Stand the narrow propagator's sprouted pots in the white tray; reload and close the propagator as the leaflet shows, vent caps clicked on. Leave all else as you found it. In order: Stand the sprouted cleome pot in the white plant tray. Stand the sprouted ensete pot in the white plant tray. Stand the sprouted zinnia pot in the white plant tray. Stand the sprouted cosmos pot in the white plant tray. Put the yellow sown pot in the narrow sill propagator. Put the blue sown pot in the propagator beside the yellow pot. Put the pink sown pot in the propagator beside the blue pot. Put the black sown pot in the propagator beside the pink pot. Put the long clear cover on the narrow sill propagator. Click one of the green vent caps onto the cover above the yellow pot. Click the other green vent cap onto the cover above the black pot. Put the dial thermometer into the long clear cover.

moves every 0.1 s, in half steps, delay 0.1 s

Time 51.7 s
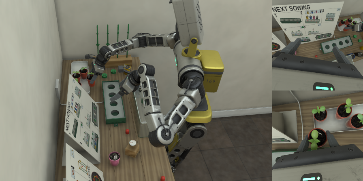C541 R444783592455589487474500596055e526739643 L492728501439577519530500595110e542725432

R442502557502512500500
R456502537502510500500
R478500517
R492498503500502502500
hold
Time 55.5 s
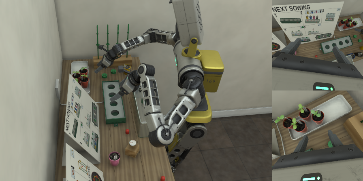C541 R453784622436577506509500600068e546739662 L492728501439577519530500595110e542725432

B499500501
B494500511
B485500528
R502498496 B476499544
R502496496 L506498497 B471499552
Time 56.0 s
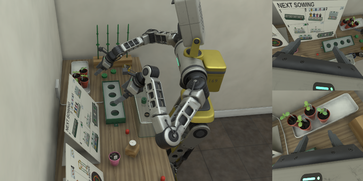C541 R453785613436577502504500600068e544739660 L498728495438577515524500597110e550725430

B471499551
L500500500 B477499541
B488499523
R498502502 B495499501
L494502503 B491500480
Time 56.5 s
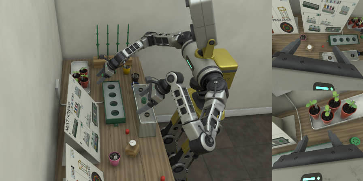C541 R458784592436576493489500599068e540740650 L520728482436577506510500600110e583725425

R500500504 L498500502 B482501462
R505496506 L504498504 B474502450
B471501447
L498500500 B475501453
B483501467
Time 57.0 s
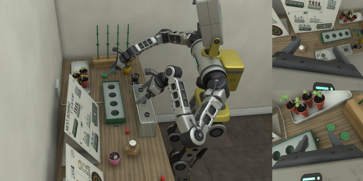C541 R478784619436577504506500600068e566739661 L521728500438577516526500597110e575725432

B493500486
R498502496 L498502496
hold
hold
hold
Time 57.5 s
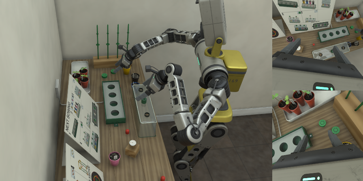C541 R484784625436577506509500600068e577739665 L522728504439577519530500595110e572725435

R500500500
L500500500
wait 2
R518492516500508496500
R536486534497516490500
R550480549496522486500
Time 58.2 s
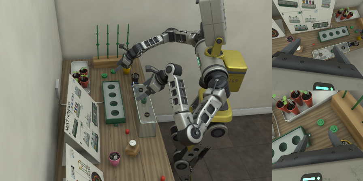C541 R486783627438578508514500599068e577739665 L522728504439577519530500595110e572725435

R559476556496528482500
R561474558494530483500
R559474556494528485500
R549480545496522486500
R534486530499514490500
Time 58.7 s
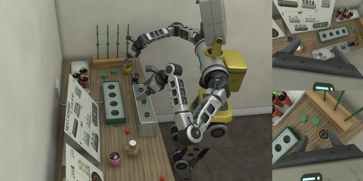C541 R502777642453587518538501592068e586732673 L522728504439577519530500595110e572725435

R516492516499508494500
hold
hold
hold
R494528505
R487556508
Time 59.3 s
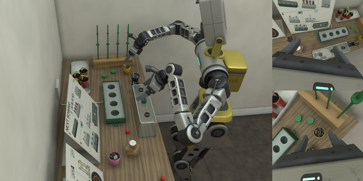C541 R505775645458588520543500590068e588729674 L522728504439577519530500595110e572725435

R485566508
R487564508
R493556505
R496550502
R496544502
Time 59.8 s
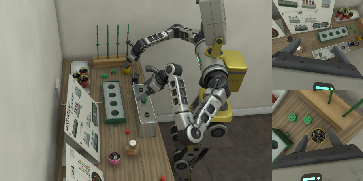C541 R502791647458588520543500590068e587735672 L522728504439577519530500595110e572725435

R496538500
R498522500
hold
hold
R500498500500500500460
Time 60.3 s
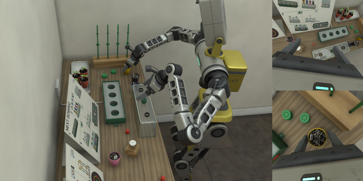C541 R501799647458588520543500590068e587738671 L522728504439577519530500595110e572725435

R498498500500500500460
R498498500500500500460
R500500500500500500490
R500500500500500500490
R500500500500500500490
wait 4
R500472498
R499448492500498500500
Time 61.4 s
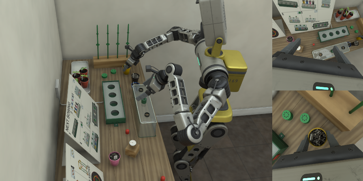C541 R501799647458588520543500590056e587738671 L522728504439577519530500595110e572725435

R496446468500490500500
R491460437500482500500e475494491
R488472409500476500500
R486482397500474500500
R486486391500472500500
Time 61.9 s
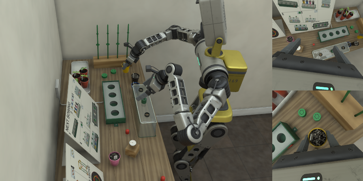C541 R499788634455588515531500595056e582736669 L522728504439577519530500595110e572725435

R486486391500470500500
R486486391500470500500
R486486391500470500500
R486484391498470500500
R488486391498470500500
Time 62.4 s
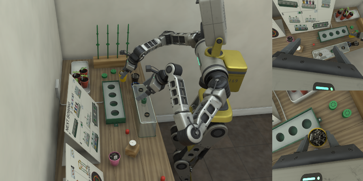C541 R495784604453588502504500600056e568741657 L522728504439577519530500595110e572725435

R488486391500472500500
R488486391500472500500
R488486391500470500500
R488488391498468500500
R488490391498468502500
